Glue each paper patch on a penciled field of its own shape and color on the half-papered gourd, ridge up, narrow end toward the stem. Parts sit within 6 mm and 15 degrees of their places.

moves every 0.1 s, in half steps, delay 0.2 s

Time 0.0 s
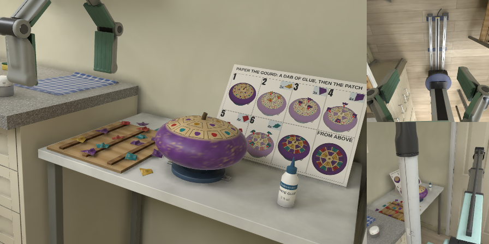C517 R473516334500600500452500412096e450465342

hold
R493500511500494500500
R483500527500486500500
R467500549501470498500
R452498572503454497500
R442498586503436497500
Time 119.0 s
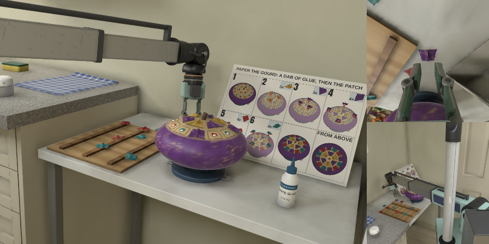C517 R514585530502599485598501518024e495526521

R501530496
R502548494
R502558492498500499500
R500556492
R500546492
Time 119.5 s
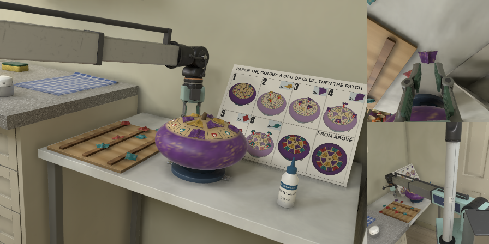C517 R514590529502599485598501518024e495532520

R501526496
R501512498
hold
R500502500500500500476
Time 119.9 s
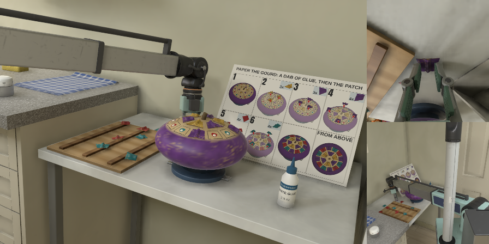C517 R514596528502599484598501518024e495537520

hold
hold
hold
hold
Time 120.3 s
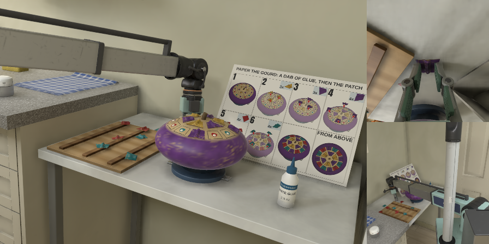C517 R514597528502599484598501518017e495537520

hold
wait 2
R499480502
R498456501500498500500
R492424490501488496500
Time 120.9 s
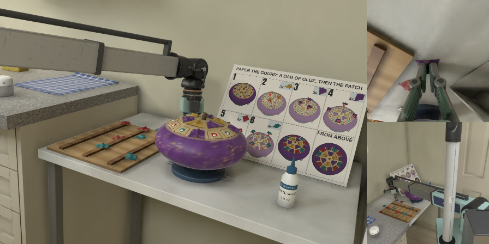C517 R514597528502599484598501518006e495537520

R485400471500472492500
R475388446497454487500
R470384426494440482500
R466388415491430479500
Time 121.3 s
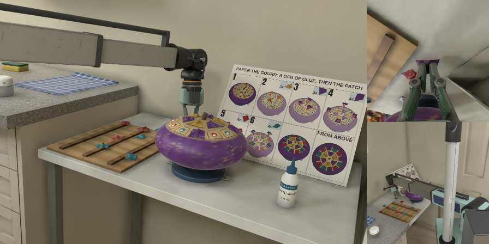C517 R513585526506599485596498526006e490524516

R466396408488424476500
R464408402482420475500
R461418395478420474500
R455436385474422475500
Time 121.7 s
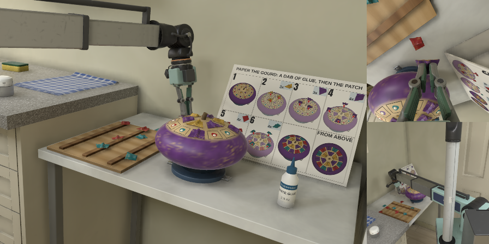C517 R508567512523596486578490561006e474510501

R454454376471426476500
R455482372473436478500
R459506378474446481500
R475528405481464487500
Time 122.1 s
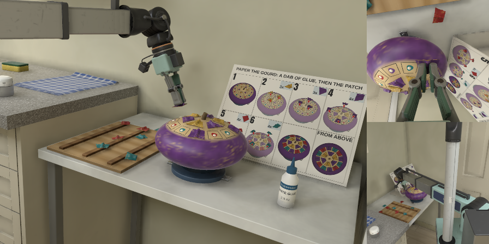C517 R500556494542590487544492590006e456506481

R492540436487478493500
R505538466
R508532486
R505518495
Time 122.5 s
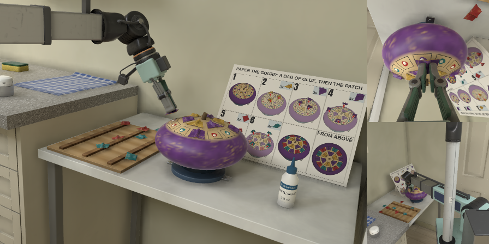C517 R497560479551585488524500597006e449513469

R504510499
hold
hold
R502502501500500500518
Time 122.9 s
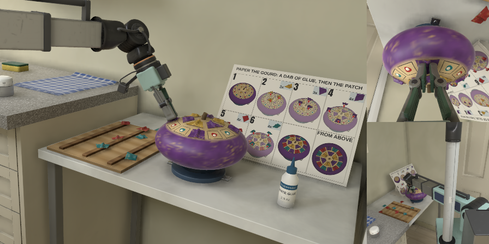C517 R497564477551585488523500597006e449515468

hold
hold
R500502500
hold
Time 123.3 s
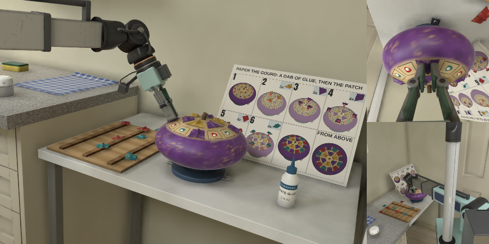C517 R498564477551585488523500597025e450515468

R500500500
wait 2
R496498501
R483488508502502501500
R464480520506506502500
R438486542517520505500
R415502563529536508500
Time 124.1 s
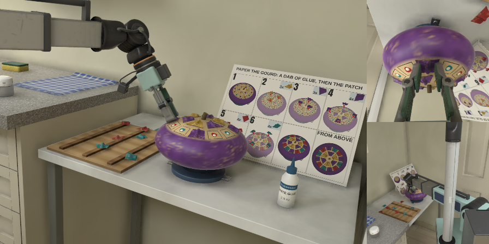C517 R496563478551585488524500597024e448513469

R406520577540554513500
R402532582547568516500
R405538581551576519500
R409540580550580523500
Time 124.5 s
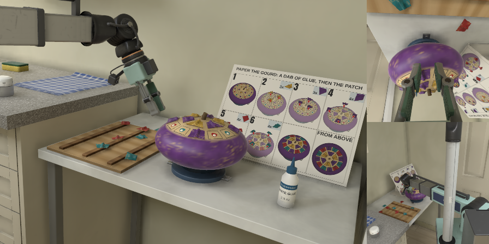C517 R483563488545589492543486589024e439513476

R409542580545582526500
R409546580540582527500
R409550582534580527500
R412552576528572526500
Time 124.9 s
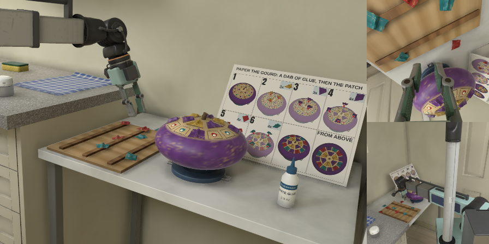C517 R468570501532595500579473555024e433516483

R432550563521556522500
R453544546514540516500
R475532526
R489516512505510505500
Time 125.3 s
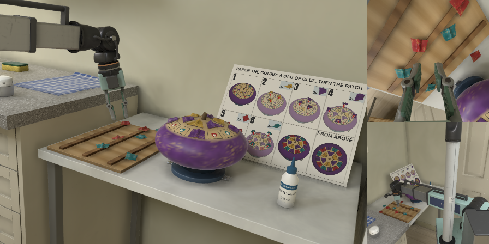C517 R455578513521598504596479517024e428521491

R495506505
hold
R500500500
hold
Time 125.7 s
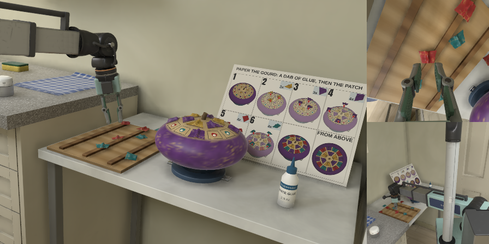C517 R453581515518598506598482510024e428523492

R502506501
R504522501
R508540502498500499500
R512556503
R512558503
